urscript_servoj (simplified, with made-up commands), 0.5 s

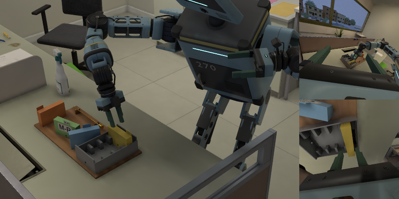R joints 135 56 -117 106 -76 58 146, 513 -251 142, 7 31 -95, -98 21 0, 37. L joints 62 66 5 136 -74 45 3, 427 209 484, 53 -84 -7, -84 -54 8, 110. Torso joints 348. Base. Camera 1651 731 1164, -69 -49 -52, -56 83 -4
right: servoj([2.3597, 0.9806, -2.0405, 1.8554, -1.3241, 1.0039, 2.5397])
right: rq_move(169)
left: servoj([1.0835, 1.1594, 0.0951, 2.3700, -1.2973, 0.7826, 0.0536])
left: rq_move(0)
set_torso([0.348])
set_base([0.000, 0.000, 0.0000])

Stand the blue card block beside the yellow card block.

right: servoj([2.4409, 0.8884, -2.0840, 1.6960, -1.3974, 1.2883, 1.9843])
left: servoj([1.0831, 1.1598, 0.0942, 2.3710, -1.2987, 0.7819, 0.0548])
set_base([0.000, 0.000, -0.0001])
